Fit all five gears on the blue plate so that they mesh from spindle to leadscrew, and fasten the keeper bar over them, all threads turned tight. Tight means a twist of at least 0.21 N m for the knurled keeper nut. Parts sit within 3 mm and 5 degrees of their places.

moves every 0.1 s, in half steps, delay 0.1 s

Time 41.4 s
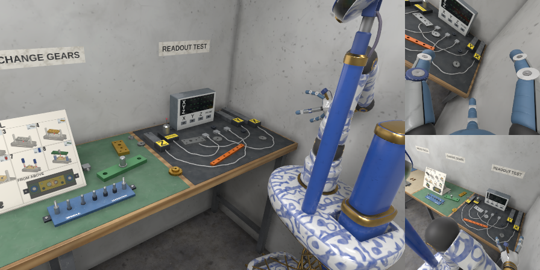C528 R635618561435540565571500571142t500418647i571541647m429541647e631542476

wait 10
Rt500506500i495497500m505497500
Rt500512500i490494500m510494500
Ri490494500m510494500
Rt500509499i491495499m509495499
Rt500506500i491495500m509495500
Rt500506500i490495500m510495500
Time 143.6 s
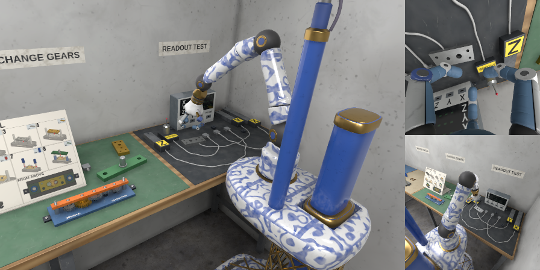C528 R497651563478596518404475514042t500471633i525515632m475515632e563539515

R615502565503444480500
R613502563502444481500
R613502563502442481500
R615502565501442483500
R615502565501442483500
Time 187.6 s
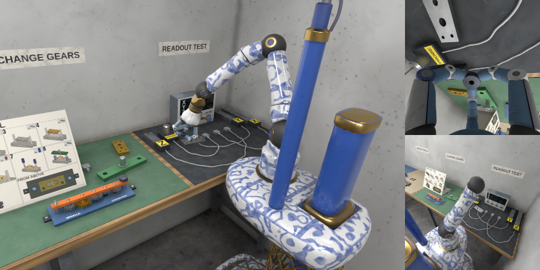C528 R488654539468594511490508401023t500479631i516509631m483509631e571543524

R448490408529432502500
R455492419528440504500
R463492433523450503500e470492474
R476494453517466501500e480498487
R486496476510482500500t500508495i489494494
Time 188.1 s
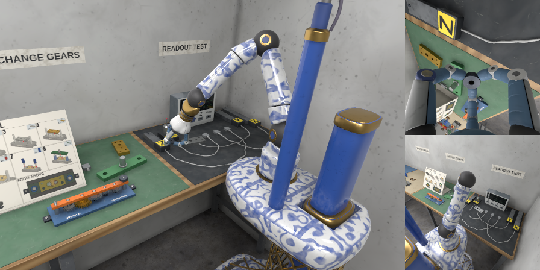C528 R475652517459590514544533416023t500479631i516509631m483509631e561540515

R491498485504488501500
R491498485504490501500
R491498485504490501500
R491498485506490499500
R495498491504494501500
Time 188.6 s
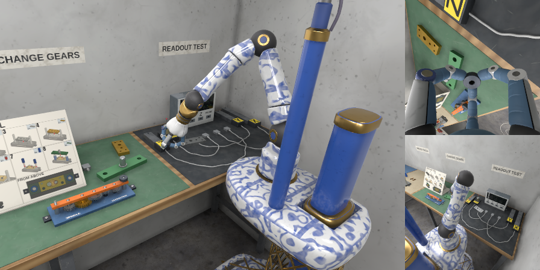C528 R472651512457589514554538425023t500479631i516509632m483510631e558540513

hold
R502498501500500500500
hold
hold
hold
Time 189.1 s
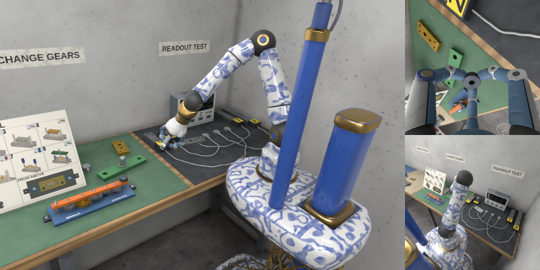C528 R472651511456589514557540428023t500479631i516509632m483510631e558540513

B499504500
B499510500
R500500497 B498517500
B497523500
B495529500
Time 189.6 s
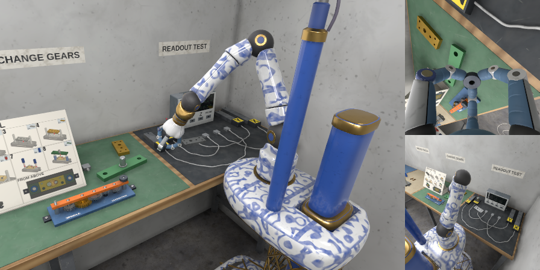C528 R468651507456589514557539428023t500479631i516509632m483510631e555540510

B494535499
B494539499
B494543499
B493545500
B493547500
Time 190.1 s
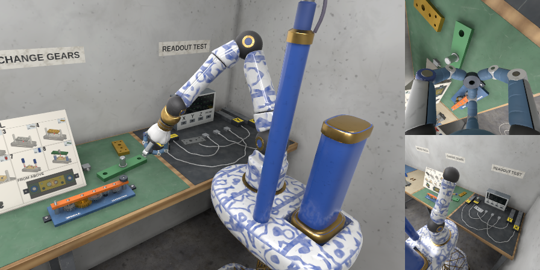C528 R454651494456589515556540427023t500479631i516509632m483510631e542540497

B493548500
B493547499
B493545499
B494543500
B494539500
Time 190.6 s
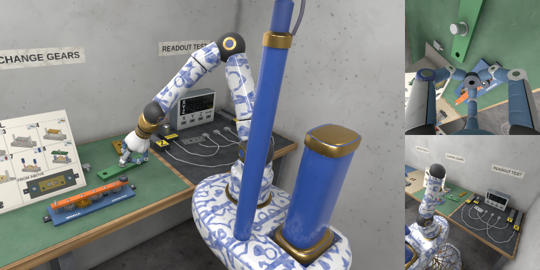C528 R437651476457589515556540427023t500479631i516509632m483510631e525540479

B495534500
B496528500
B497523500
B497516500
B498509500
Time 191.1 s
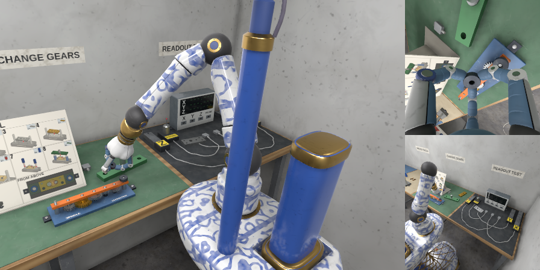C528 R426651465457589515556540427023t500479631i516509632m483510631e513540467

Ri489493493m511493493
hold
hold
hold
R501498498501496498500
R498498496502490494500
